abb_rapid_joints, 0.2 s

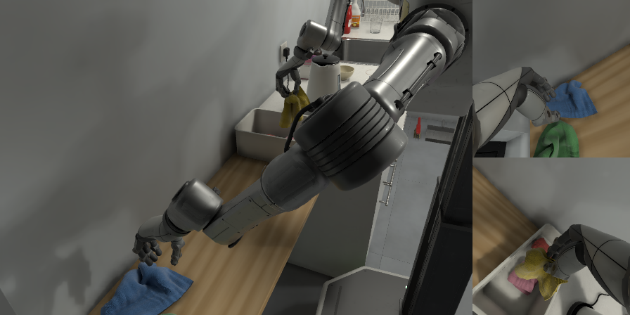R joints 82 74 -118 142 28 -57 102, 467 -229 265, -20 -2 -98, 97 12 -20, 9, tips 17 39 134, 24 64 135, 7 65 135, -11 60 132. L joints 35 90 -82 100 11 -14 89, 550 550 184, 3 0 -100, -100 -1 -3, 31, tips 15 -27 134, 25 -75 135, 6 -74 135, -11 -75 131. Torso joints 927. Camera 139 1014 818, 35 -77 -54, -92 -38 -6
T_ROB_R: MoveAbsJ [82.1,74.0,-118.0,141.5,27.8,-56.7,101.7], vmax, fine, tool0;
T_ROB_R: g_MoveTo 9.4;
T_ROB_R: Set_thumb [16.6,38.5,133.8];
T_ROB_R: Set_index [24.4,63.7,135.1];
T_ROB_R: Set_middle [6.8,64.7,135.1];
T_ROB_R: Set_ring [-11.0,60.3,131.5];
T_ROB_L: MoveAbsJ [35.3,90.0,-82.5,99.6,10.9,-13.9,89.0], vmax, fine, tool0;
T_ROB_L: g_MoveTo 31.2;
T_ROB_L: Set_thumb [14.7,-27.1,134.5];
T_ROB_L: Set_index [24.8,-74.5,135.2];
T_ROB_L: Set_middle [6.5,-74.5,135.3];
T_ROB_L: Set_ring [-11.2,-75.2,131.3];
Set_torso [927.0];

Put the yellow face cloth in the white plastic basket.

T_ROB_R: MoveAbsJ [80.0,73.4,-118.0,141.9,27.3,-59.3,105.3], vmax, fine, tool0;
T_ROB_R: g_MoveTo 0.0;
T_ROB_R: Set_thumb [18.7,56.7,127.4];
T_ROB_R: Set_index [22.8,53.8,131.4];
T_ROB_R: Set_middle [6.3,57.9,132.4];
T_ROB_R: Set_ring [-11.0,59.5,131.5];
T_ROB_L: g_MoveTo 30.8;
T_ROB_L: Set_thumb [14.2,-27.2,134.4];
T_ROB_L: Set_index [24.7,-74.6,135.2];
T_ROB_L: Set_middle [6.5,-74.6,135.3];
T_ROB_L: Set_ring [-11.2,-75.3,131.2];
